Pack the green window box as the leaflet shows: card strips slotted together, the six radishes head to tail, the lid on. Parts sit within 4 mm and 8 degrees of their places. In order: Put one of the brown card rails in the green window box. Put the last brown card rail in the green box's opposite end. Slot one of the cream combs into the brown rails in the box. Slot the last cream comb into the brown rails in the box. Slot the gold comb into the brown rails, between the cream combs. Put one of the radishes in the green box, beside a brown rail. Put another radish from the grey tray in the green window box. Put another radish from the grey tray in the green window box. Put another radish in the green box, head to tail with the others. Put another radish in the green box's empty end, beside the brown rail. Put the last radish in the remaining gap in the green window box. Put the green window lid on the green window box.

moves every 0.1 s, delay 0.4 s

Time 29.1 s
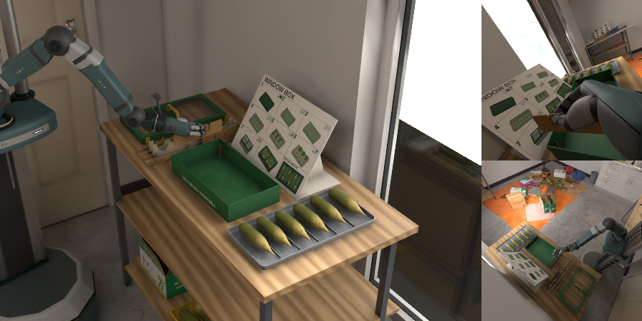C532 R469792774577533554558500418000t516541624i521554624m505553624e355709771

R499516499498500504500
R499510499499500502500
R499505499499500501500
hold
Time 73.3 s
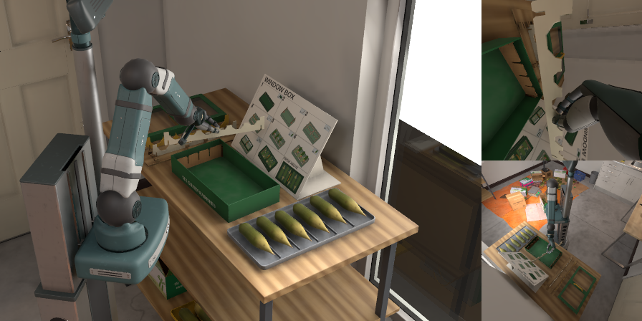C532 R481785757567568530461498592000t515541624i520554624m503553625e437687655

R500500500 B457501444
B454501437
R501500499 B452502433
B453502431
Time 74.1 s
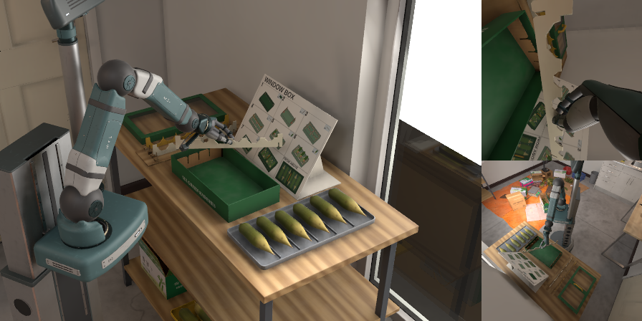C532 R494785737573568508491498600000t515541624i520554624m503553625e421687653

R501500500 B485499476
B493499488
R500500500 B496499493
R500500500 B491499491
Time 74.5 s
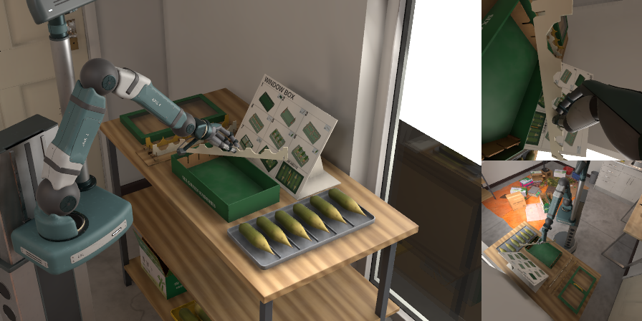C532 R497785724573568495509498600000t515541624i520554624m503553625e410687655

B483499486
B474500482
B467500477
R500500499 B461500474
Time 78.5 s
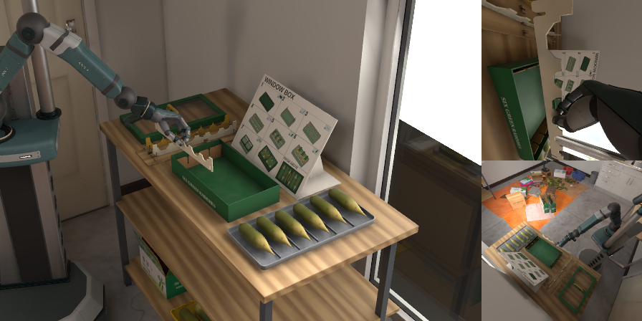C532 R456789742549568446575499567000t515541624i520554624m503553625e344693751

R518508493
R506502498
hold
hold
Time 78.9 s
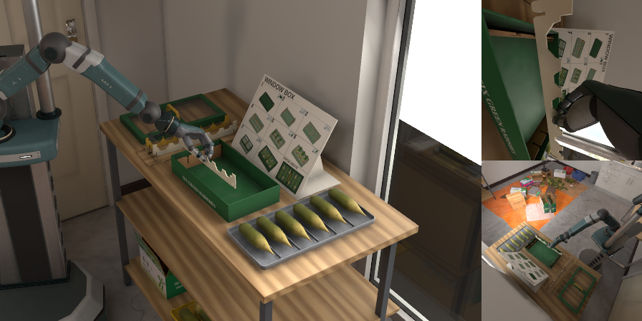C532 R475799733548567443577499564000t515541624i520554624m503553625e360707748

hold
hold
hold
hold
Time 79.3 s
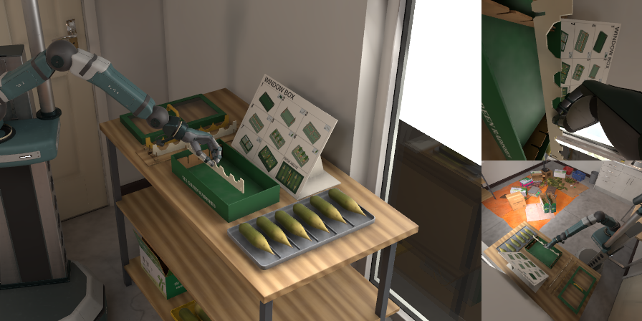C532 R480801731548566442577500564000t515541624i520554624m503553625e363712747

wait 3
R499504500
R498509500
R499512500
R499512500
R498509502
R497504504499499500500
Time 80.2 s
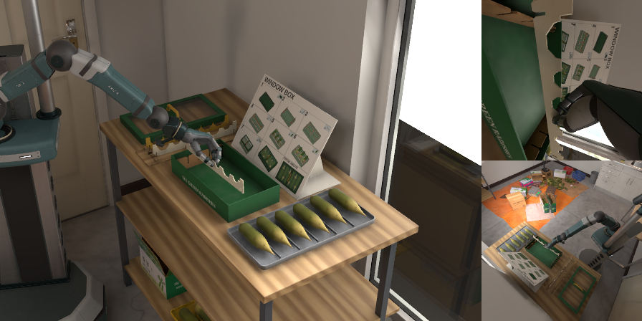C532 R480802731548566443577499564000t515541624i520554624m503553625e363712747

R498503503
R499504501500500501500
R500504500501500502500
R501503500501500503500
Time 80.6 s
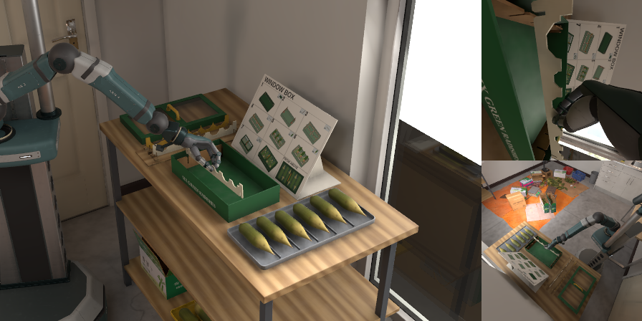C532 R479806731548566443577499564000t515541624i520554624m503553625e364714747

hold
R500500500500500501500
hold
hold
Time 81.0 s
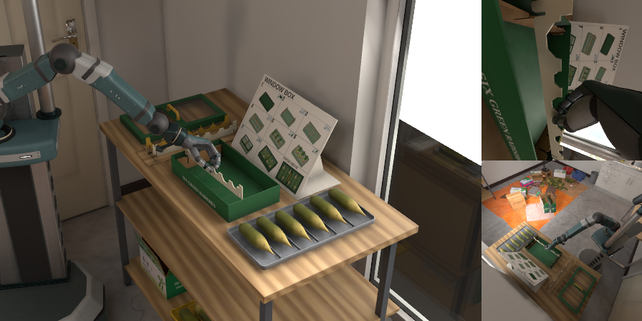C532 R479808732547567443577501564000t515541624i520554624m503553625e365715747

R500506500
R500511499501501499500
R500513499
R500513500
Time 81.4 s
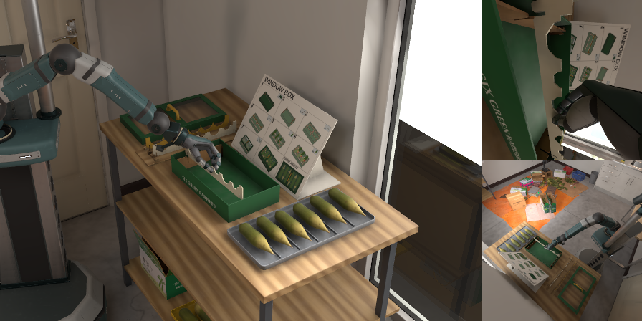C532 R479808732546568443577502564000t515541624i520554624m503553625e365715747

R500513500
R499513500
R499512500
R499513500
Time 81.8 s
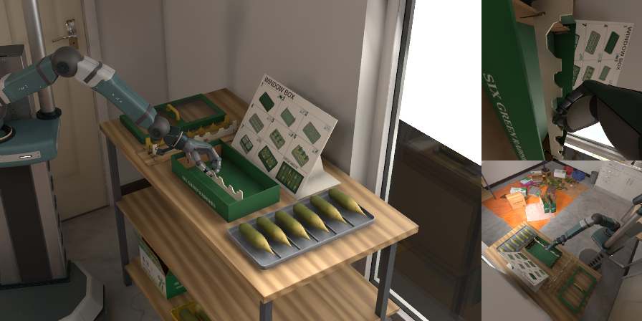C532 R479812732546568443577501563000t515541624i520554624m503553625e366717747

R500513500
R500512500
R500508501
hold
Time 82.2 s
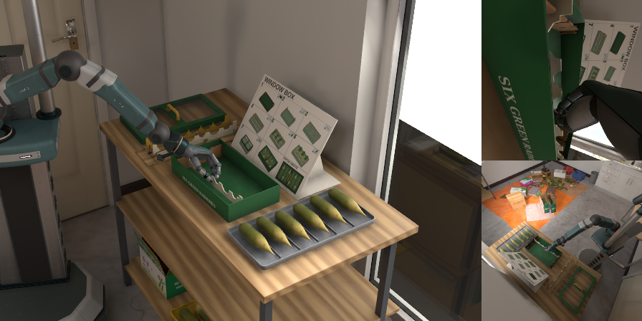C532 R479818732546568443577501564000t515541624i520554624m503553625e368720747

hold
hold
Rt500507498i500496499m501499500
R500500500t501500500i500500501m500499500
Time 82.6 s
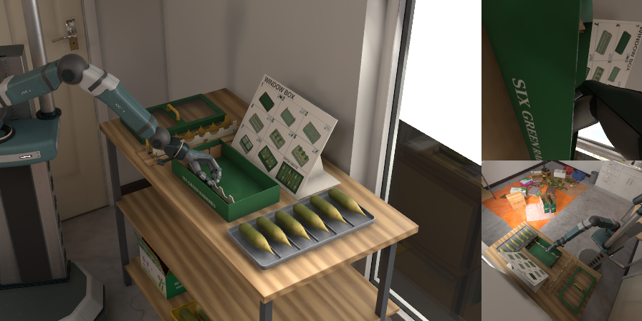C532 R479822732546568443577501564000t515541624i520554624m503553624e370723747

R500495500t500498500i500502500m499502500
R500490499t500496500i500504500m499504500
R500486499
R499485500t500497500
R500480500t500497500i501501500m502503500
R500473500i502501500m503503500
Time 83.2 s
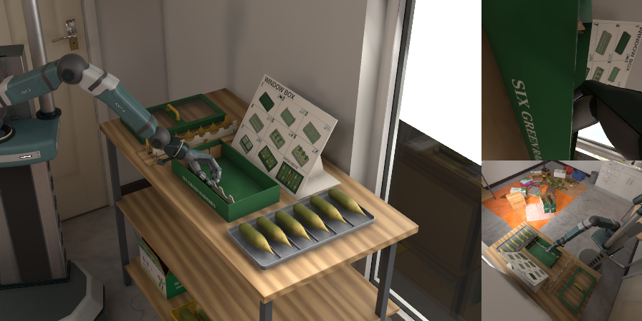C532 R479822732546568443577501564000t515539624i520555625m503554625e370723747

R500467500t500498500i503502500
R500467500
R500480500m501501500
R500493500
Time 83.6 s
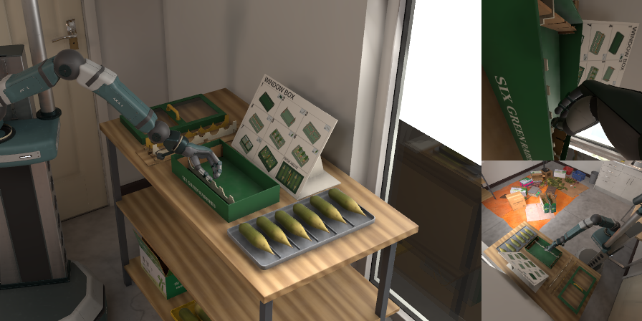C532 R479816732546568443577501564007t515536624i520558625m503558625e367719747

hold
hold
R494498488506506499500
R488497475513513498500
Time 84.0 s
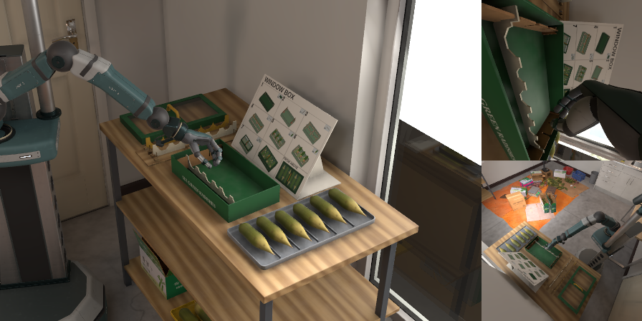C532 R479803732546568443577501564012t515533624i524560625m506560625e363712747

R483496464519519497500
R480497458522522497500
R480496455523524495500
R479496454523524494500
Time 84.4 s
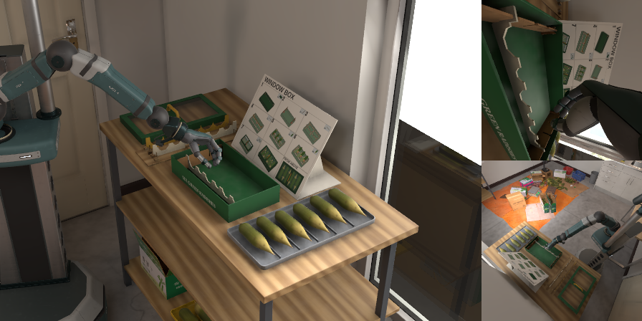C532 R478803730545570444579499561012t515533624i524560625m506561625e363712747

R478497454523524494500
R477497454523524493500
R477497453522524492500
R477497453522524492500
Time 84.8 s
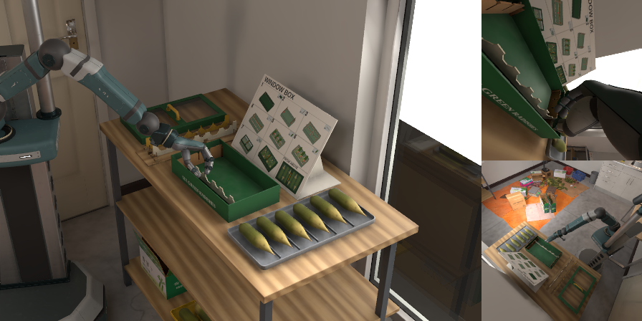C532 R470802714533583455593480531012t515533624i524560625m506561625e359708740

R477497454522524491500
R476498454522524490500
R476498454521524489500
R476498454521524488500
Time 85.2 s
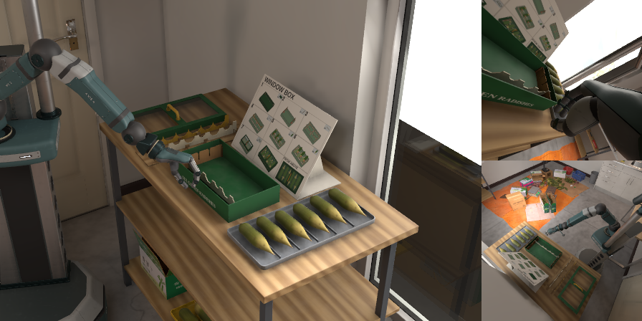C532 R461801696530592474593466488012t515533624i524560625m506561625e354705732

R475498454520524488500
R475499454520524487500
R475499454520524486500
R474499455520524486500
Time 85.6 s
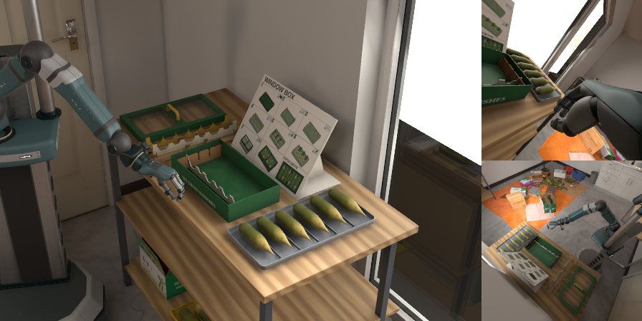C532 R452800678537593493576465446012t515533624i524560625m506561625e349703725

R474499455519523485500
R474500456518523484500
R478500461516520486500
R482500469512516489500
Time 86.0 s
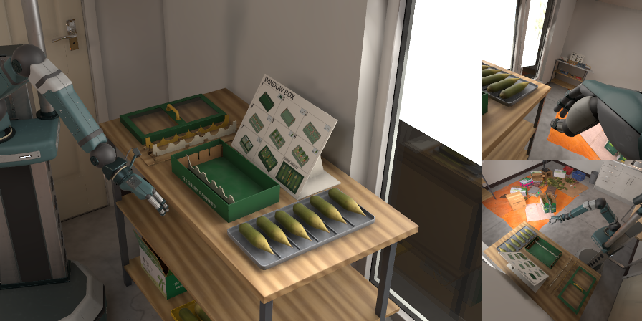C532 R444799662552586503550473418012t515533624i524560625m506561625e345704717

R489499482507509493500
hold
hold
hold
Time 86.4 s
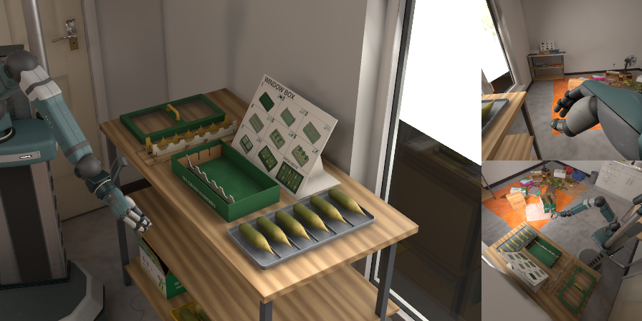C532 R433798643572569504511494401012t515533624i524560625m506561625e342705711

B500500505
B500500518
R500500501 B500500536
R501500502 B500500552
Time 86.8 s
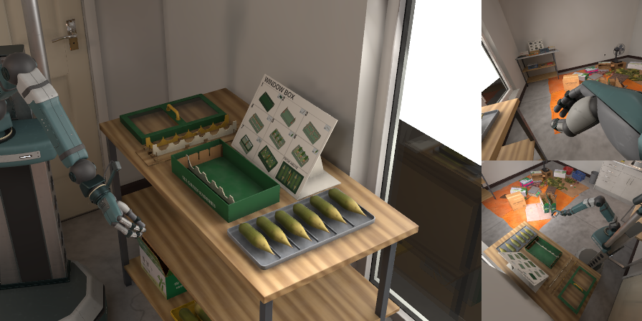C532 R431798638577564502503500400012t515533624i524560625m506561625e341706709

B500500562
B500500564
R500500500 B500500559
B500500546
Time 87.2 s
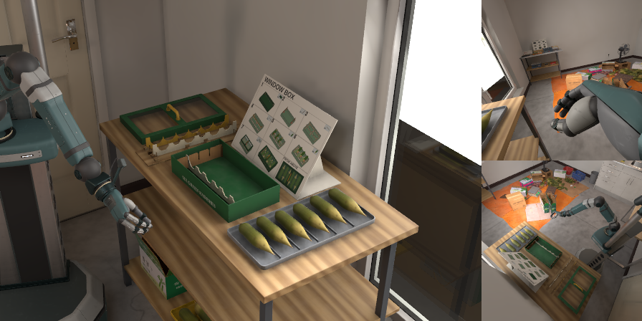C532 R437798645576564506508500400012t515533624i524560625m506561625e344706712

B500500529
R499500498 B499500510
B493500495
R499499499 B482500483
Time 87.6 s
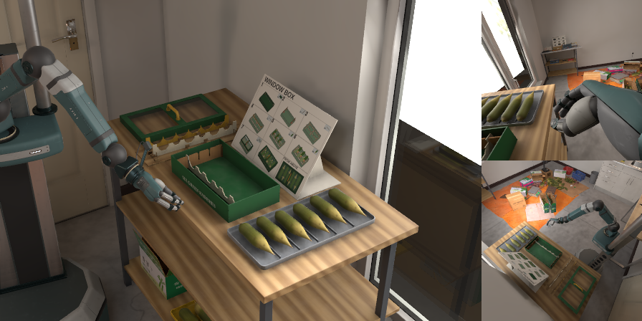C532 R457798674574564520526500403012t515533624i524560625m506561625e353706722

B471501474
R498498501 B461501465
B452502458
R499500500500500500500 B444502452
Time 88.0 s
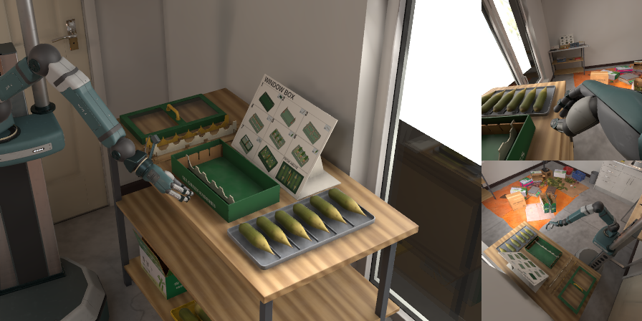C532 R461798682573564523530500405012t515533624i524560625m506561625e355706726

R499499501 B438503447
B434503443
R500500499 B432504440
B431504440
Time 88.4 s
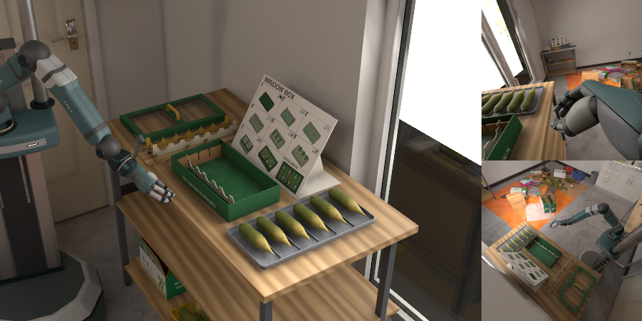C532 R445798680575564516521500402012t515533624i524560625m506561625e344706734

B433504443
B437503447
B443503451
B449502456
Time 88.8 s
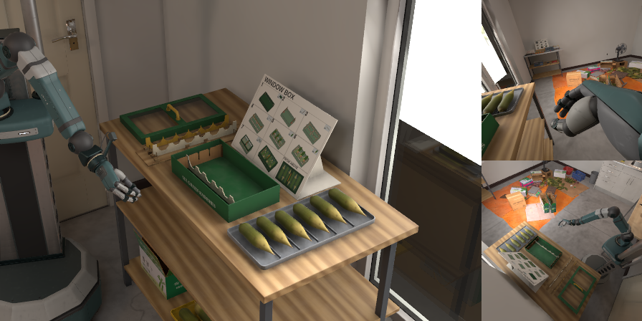C532 R419798681576564503504499400012t515533624i524560625m506561625e328706751

B457502463
R500500500 B467501472
B478501481
R501501499 B490501492
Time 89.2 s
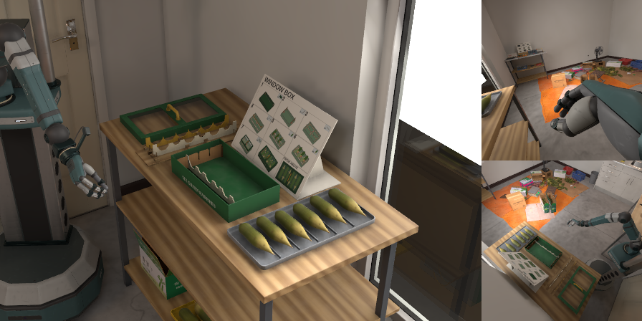C532 R396798686576564492490499401012t515533624i524560625m506561625e315706770

B498501501
R501501499 B501501512
B500501525
R501499502 B500501537
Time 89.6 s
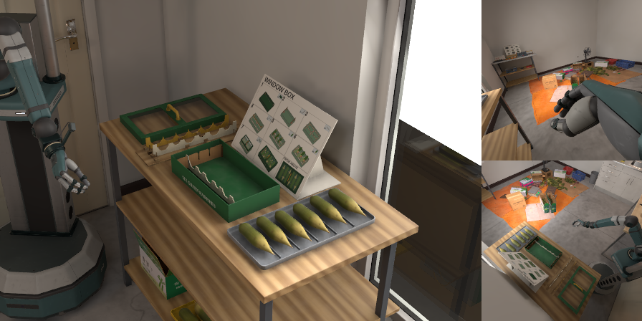C532 R380798692575564484479499402012t515533624i524560625m506561625e310706782

R501499502 B500501549
B500501558
R500500500 B500501566
R501500501 B500501572
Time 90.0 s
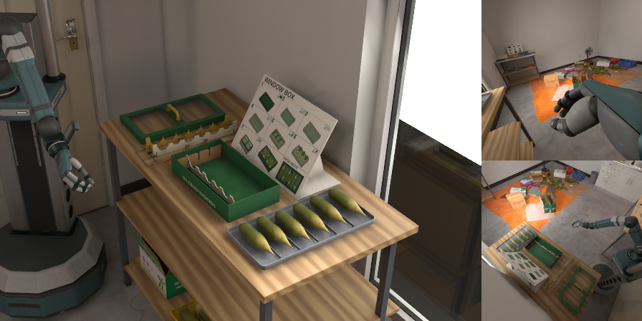C532 R383798694575564485481500402012t515533624i524560625m506561625e312706784

R501500501 B500501576
B499501579
B499501579
B499501578
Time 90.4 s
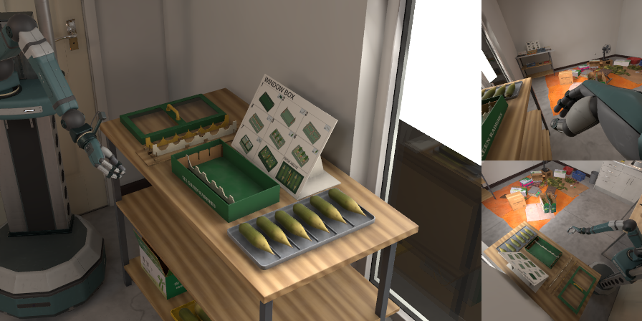C532 R410798716577564499499500400012t515533624i524560625m506561625e323706791

B500501574
B500501568
B499501560
B499501552
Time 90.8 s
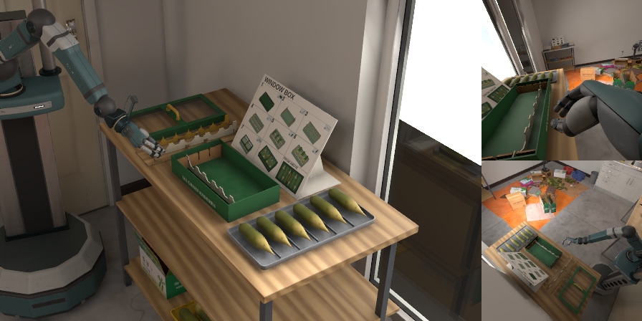C532 R437798751575564517522500402012t515533624i524560625m506561625e335706803

R499499500 B499501543
R500500499 B500501531
R500500498 B499501517
hold
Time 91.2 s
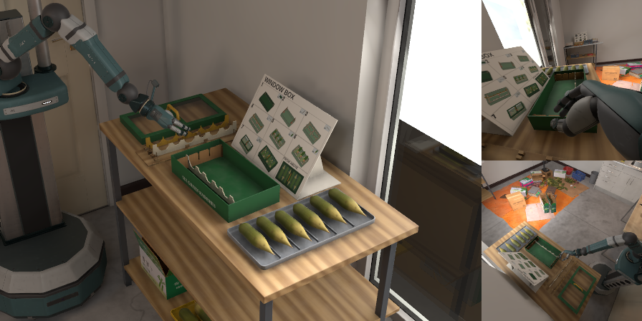C532 R454798785570564531541500409012t515533624i524560625m506561625e344706816

R499500499
hold
hold
hold
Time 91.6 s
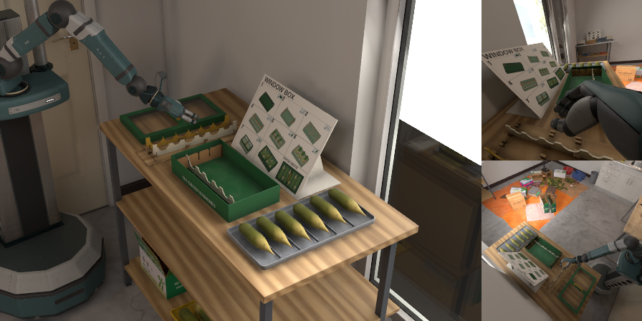C532 R460798803567564538550500413012t515533624i524560625m506561625e347706823

R500511502 B500500500
R501523504500499499500
R502533506
R502534506500499499500
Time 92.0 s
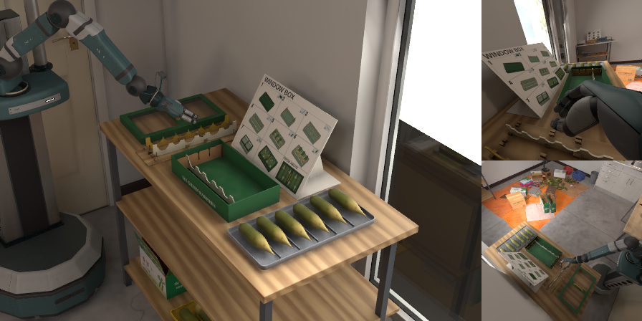C532 R460798803567564538550500413012t515533624i524560625m506561625e347706823

R501525505
R500513502500500499500
R500504500
R500502500
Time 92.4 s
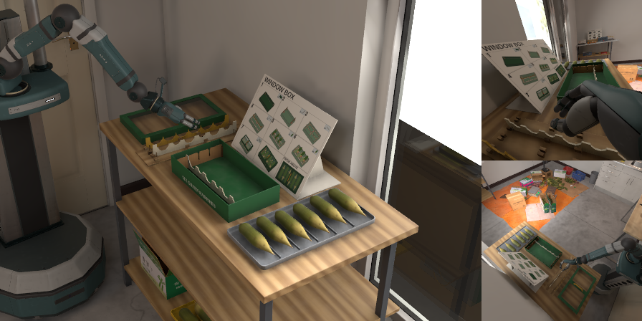C532 R460804804567564538550499414012t515533624i524560625m506561625e351711823

hold
hold
hold
R499505500
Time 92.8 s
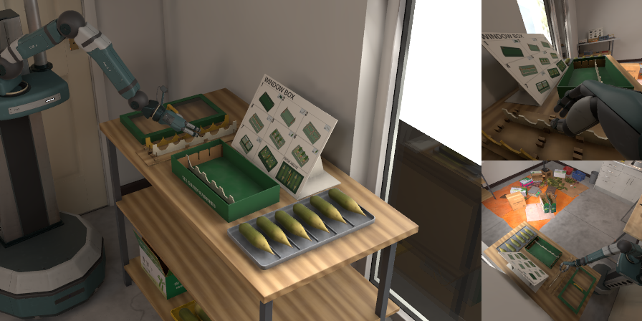C532 R461813806567563539551499414012t515533624i524560625m506561625e354715823

R499510500
R500513500499500500500
R500512500
R500513500
R500511500
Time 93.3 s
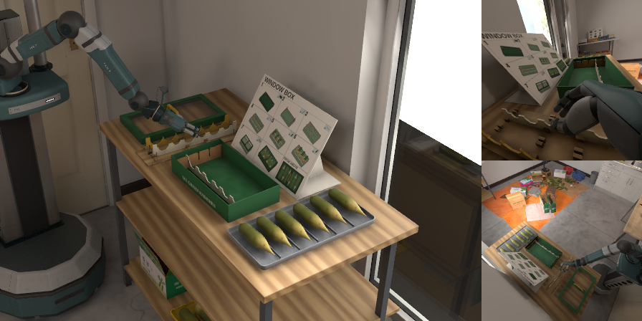C532 R461814806567563539551499414012t515533624i524560625m506561625e355716823

R500508500500500500500
hold
hold
R499499500
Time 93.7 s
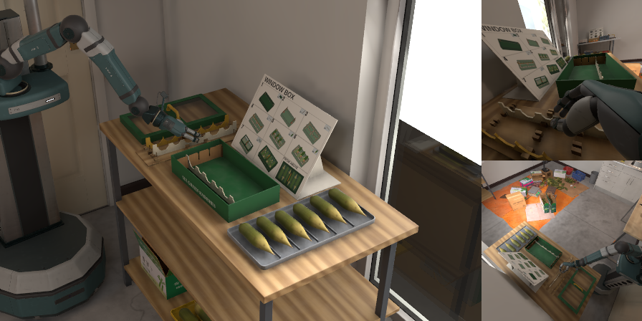C532 R460819806567563539551498414012t515533624i524560625m506561625e357720822

Rt500503501i498497500m499496500
Rt500504500
Rt500506500i498497500m499496500
Rt501508499i499496500m499495499
Rt501506499i499496499m499495499
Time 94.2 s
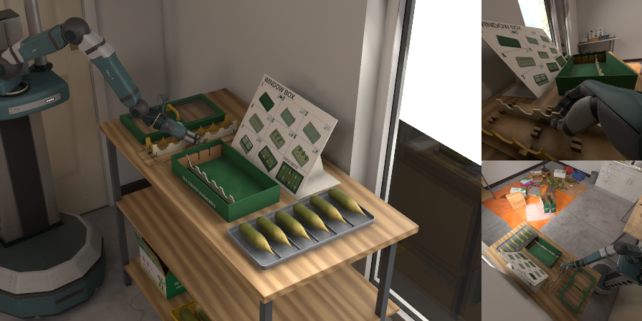C532 R460822806567563539551498414012t515533624i524560625m506561625e357721822

Rt501504499i500495499
Rt501506497i500493497m500494497
Rt501508497i500493497m500493496
Rt501511496i499493497
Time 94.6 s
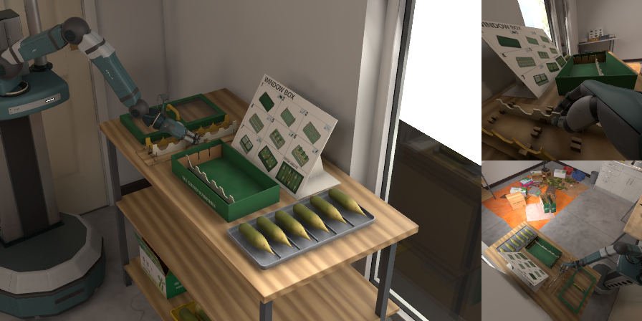C532 R460822806567563539551498414002t515539624i521557625m505556625e357721822

Rm501494496
Rm501494497
Rt500511496
hold
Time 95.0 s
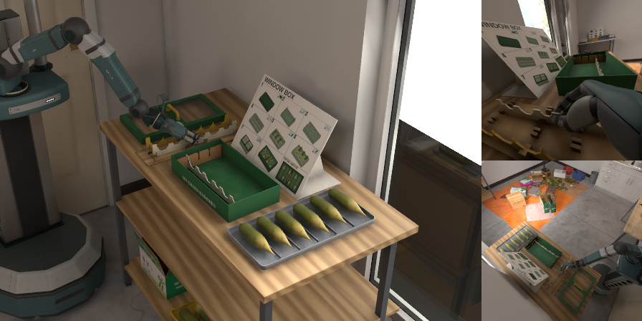C532 R460822806567563539551498414000t516540624i522554624m504554624e357721822

R500499500
R500495500497499498500
R500490500494497496500
R500483500495498497500
R500478500
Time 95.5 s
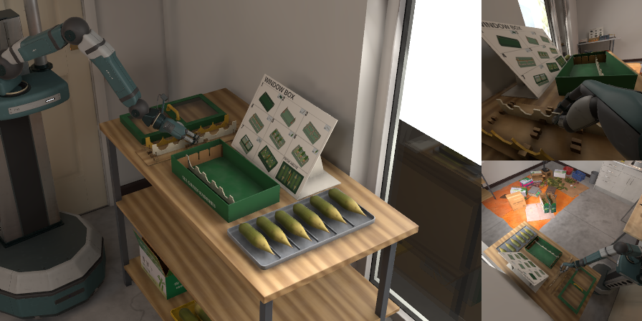C532 R460822806567563539551498414000t515540624i521553624m504553624e357721822

R499481500
R499487500
R500493500
hold
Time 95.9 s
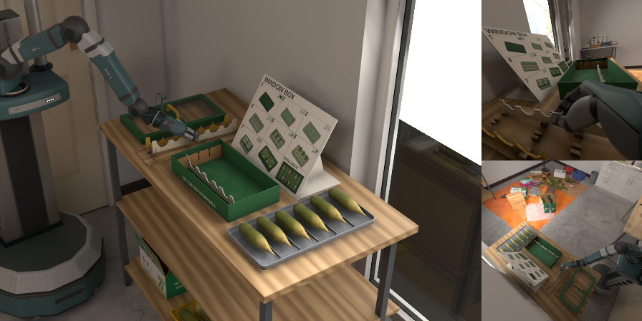C532 R460819806568563537553492416000t515540624i521554624m504552624e356719822

hold
hold
R498488509500499499500
R495476520500497499500
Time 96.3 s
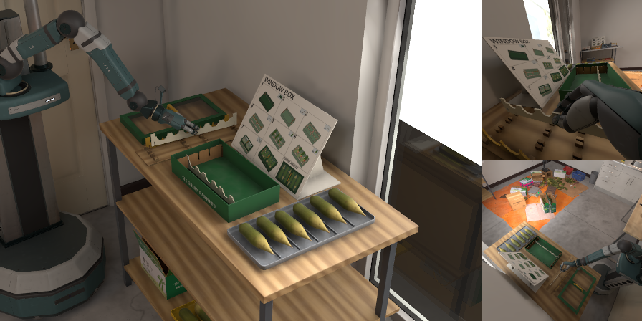C532 R460812806569563537553491416000t515540624i521554624m504552624e354715823

R490473537500494500500
R486478552500492501500
R485481560501491500500
R485481562501490500500
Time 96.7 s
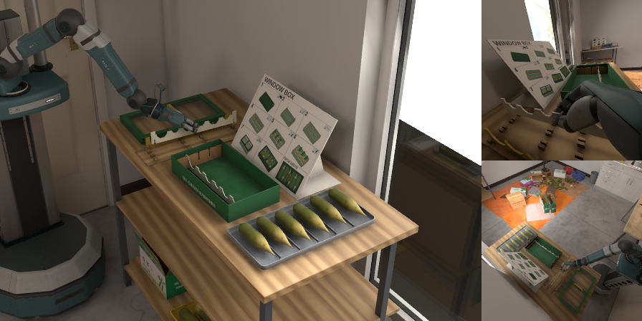C532 R460808808569562537554491416000t515540624i521554624m504552624e353714823

R485481562501490500500
R485481563501489500500
R485482564500489501500
R485483563500489501500
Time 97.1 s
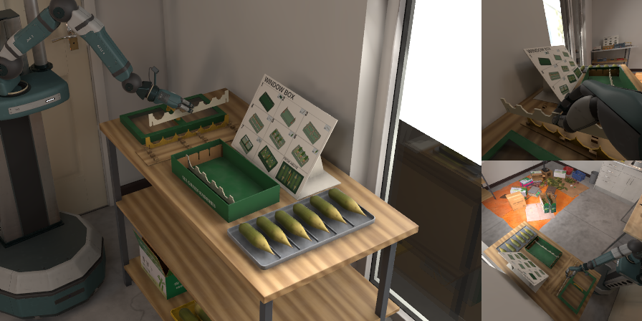C532 R455800827565562544562491422000t515540624i521554624m504552624e347704832

R485486564501489500500
R484490565501489500500
R484493565501488500500
R484495565501488501500
